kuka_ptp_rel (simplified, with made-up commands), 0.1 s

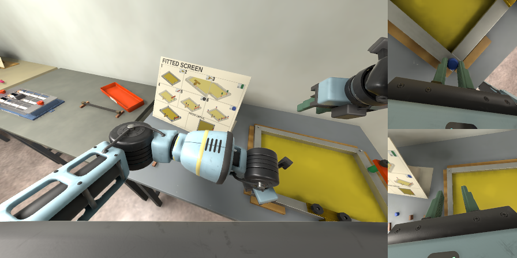R joints 102 68 -54 134 -108 101 68, 444 -324 292, 58 -11 -81, -18 -98 0, 39. L joints 94 -13 -95 92 -115 72 26, 308 -220 41, 5 -32 -94, -99 -15 0, 22. Torso joints 455. Base. Head 0 48. Camera 162 1 519, 67 0 -74, 0 -100 0

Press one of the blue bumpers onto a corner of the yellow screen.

R: PTP_REL {A1 -0.01, A2 0.02, A3 0.00, A4 -0.07, A5 -0.01, A6 -0.05, A7 -0.08}
L: PTP_REL {A1 -0.26, A2 -0.05, A3 -0.25, A4 -0.32, A5 -0.20, A6 -0.26, A7 -0.14}
L: GRIP(0.0)
